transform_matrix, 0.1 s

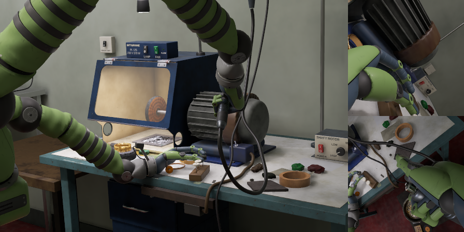R 572 -422 270, 4 85 -53, 64 -43 -64, 0, tips 73 113 91, 22 34 57, 5 35 55. L 859 -205 51, 31 -95 0, -95 -30 -11, 20, tips 15 -25 146, 23 -60 144, 6 -60 144. Camera -623 -1242 565, 78 60 -20, 60 -80 -4
right matrix: 0.768 0.640 0.038 0.572 0.315 -0.429 0.847 -0.422 0.558 -0.638 -0.531 0.270; gripper: 0.000; thumb: 0.073 0.113 0.091; index: 0.022 0.034 0.057; middle: 0.005 0.035 0.055
left matrix: -0.099 -0.947 0.306 0.859 -0.035 -0.304 -0.952 -0.205 0.994 -0.105 -0.003 0.051; gripper: 0.020; thumb: 0.015 -0.025 0.146; index: 0.023 -0.060 0.144; middle: 0.006 -0.060 0.144

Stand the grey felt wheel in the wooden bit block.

right matrix: 0.771 0.636 0.038 0.572 0.317 -0.434 0.843 -0.423 0.553 -0.638 -0.536 0.270; thumb: 0.073 0.112 0.091; index: 0.022 0.042 0.056; middle: 0.005 0.037 0.053
left matrix: -0.101 -0.946 0.307 0.861 -0.035 -0.305 -0.952 -0.204 0.994 -0.106 -0.002 0.052; gripper: 0.027; thumb: 0.015 -0.021 0.146; index: 0.022 -0.064 0.144; middle: 0.006 -0.062 0.143
